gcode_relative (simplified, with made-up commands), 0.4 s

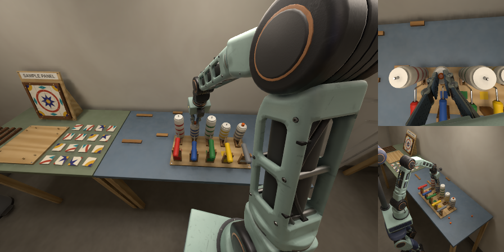R 518 224 184, 30 12 -95, 39 -92 0, 15. Base. Camera -3 151 676, 68 14 -71, 21 -98 0

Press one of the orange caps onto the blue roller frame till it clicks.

G91 G1 X1.4 Y1.5 Z8.4 A0.3 B-0.8 C0.0 S25.5
